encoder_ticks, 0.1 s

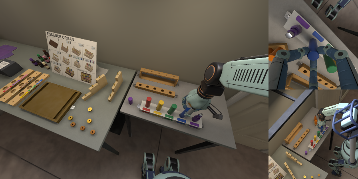R joints 3 -5 127 1 49 -96, 312 -15 113, -2 0 -100, -6 100 0, 20, tips 0 -18 145, 16 9 145, -15 9 144. Torso joints 205. Base. Camera 48 222 594, 58 10 -81, 16 -99 0
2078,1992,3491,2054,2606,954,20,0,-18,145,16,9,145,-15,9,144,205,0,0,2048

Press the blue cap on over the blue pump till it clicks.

2078,1993,3492,2054,2602,954,7,0,-15,143,11,6,143,-11,7,142,205,0,0,2048
